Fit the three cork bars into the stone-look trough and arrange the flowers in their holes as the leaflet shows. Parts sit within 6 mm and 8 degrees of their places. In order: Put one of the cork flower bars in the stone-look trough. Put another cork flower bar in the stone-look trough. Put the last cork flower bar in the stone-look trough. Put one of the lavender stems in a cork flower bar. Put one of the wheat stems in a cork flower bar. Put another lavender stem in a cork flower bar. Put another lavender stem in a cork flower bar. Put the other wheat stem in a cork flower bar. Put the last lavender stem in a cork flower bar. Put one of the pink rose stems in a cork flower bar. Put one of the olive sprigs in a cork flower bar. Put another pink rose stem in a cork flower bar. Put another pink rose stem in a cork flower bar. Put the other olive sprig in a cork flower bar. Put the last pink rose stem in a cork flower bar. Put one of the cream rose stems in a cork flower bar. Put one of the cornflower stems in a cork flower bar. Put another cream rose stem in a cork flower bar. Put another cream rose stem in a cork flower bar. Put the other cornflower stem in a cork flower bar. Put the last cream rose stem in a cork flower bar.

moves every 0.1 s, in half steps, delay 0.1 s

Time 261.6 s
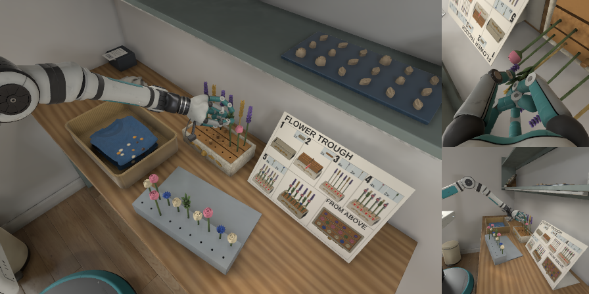C549 R512657418593537508492500600024t500487648i489503616m513519646r486519646l521507590e403576346

R504514499
R502518498500500502500
R500520498
R501520496
R501518496
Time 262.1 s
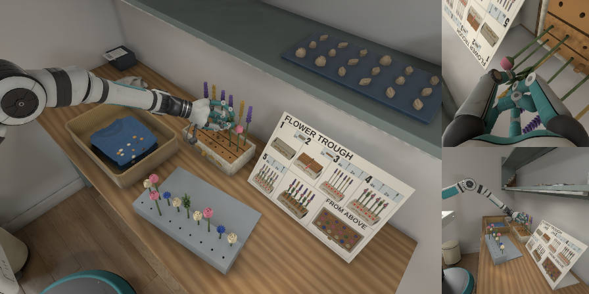C549 R512663419592538508492500600024t500487648i489503616m513519646r486519646l521507590e404579347

R500514498
R500510498
R501506496
R501504496
hold
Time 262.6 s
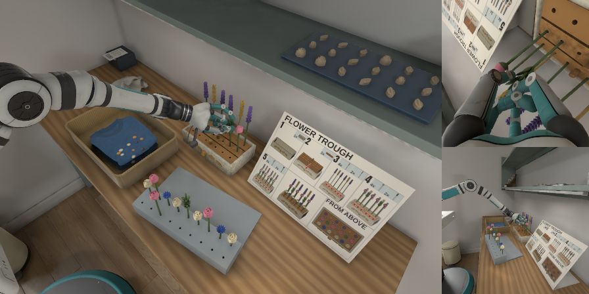C549 R512666418592538508492500600024t500487648i489503616m513519646r486519646l521507590e405582348

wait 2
Rt500496500m502502500r498502500
hold
Rt500495501
Rt500495501m501502500r499502500
Rt500495500m502503500r498503500
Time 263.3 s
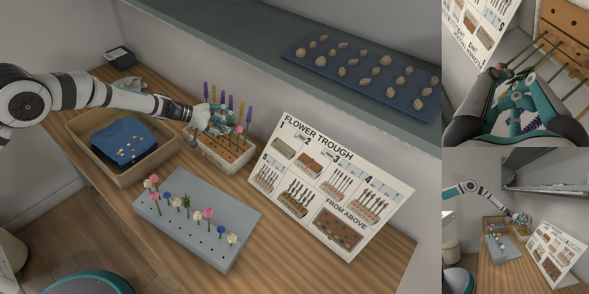C549 R512667419592538508492500600030t500482648i489503616m515521646r485521646l521507590e405582348

Rt500495500r498503500
Rt500496500m503503501r498504501
Rt500495500m503503501r498504501
Rr498503501
Rt500499499
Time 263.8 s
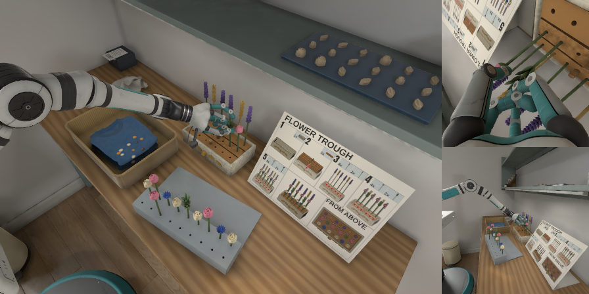C549 R512666419592538508492500600041t500475648i489503616m518525646r482525646l521507590e405582348

Rt500501499
Rt500502499
R496498497t500501499
R480496495
R465496493
R454496493
